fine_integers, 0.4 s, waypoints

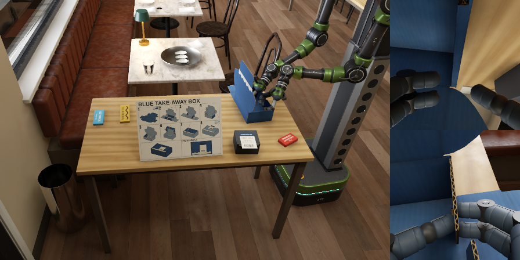R 580 -111 38, 84 -10 -54, -9 -99 5, 0, tips 0 -6 127, 12 8 131, -12 8 130. L 554 122 105, 61 -3 -79, 2 100 -3, 31, tips 0 25 129, 12 -23 130, -12 -23 130. Base. Camera 1266 1472 1173, -18 -74 -65, -98 21 3
58012,-11057,3792,26764,-814,14622,0,0,-632,12678,1151,803,13075,-1152,757,12983,55356,12176,10512,69,24826,-408,3057,0,2456,12917,1151,-2318,13008,-1152,-2304,13048,0,0,0

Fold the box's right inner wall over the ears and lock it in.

57966,-11033,3636,26552,-824,14890,29,0,360,12000,1152,-166,12497,-1151,-249,12327,56360,4985,9854,1794,27536,-3794,2453,0,2097,12787,1151,-2018,13008,-1152,-2072,12938,-3,2,0
